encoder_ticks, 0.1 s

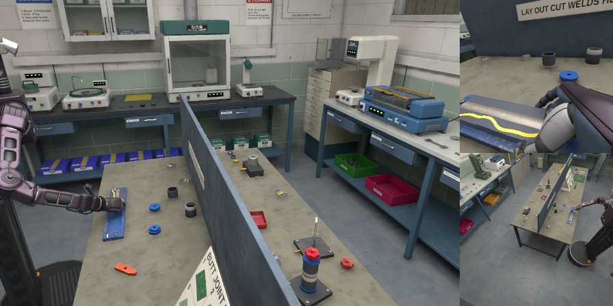R joints -27 57 -2 90 125 -23 -23, 370 -341 26, 20 68 -70, 96 -28 0, 38, tips 14 4 105, 13 73 106, 5 38 53, -9 36 47, -18 35 43. Torso joints 783. Base. Camera 192 -1656 812, 47 79 -40, 86 -51 -1
1737,2699,2030,3075,3475,1790,1785,38,14,4,105,13,73,106,5,38,53,-9,36,47,-18,35,43,783,0,0,2048

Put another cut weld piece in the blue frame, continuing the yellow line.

1725,2709,2036,3088,3476,1796,1793,45,13,-1,105,13,79,106,5,37,58,-9,34,50,-18,35,45,783,0,0,2048
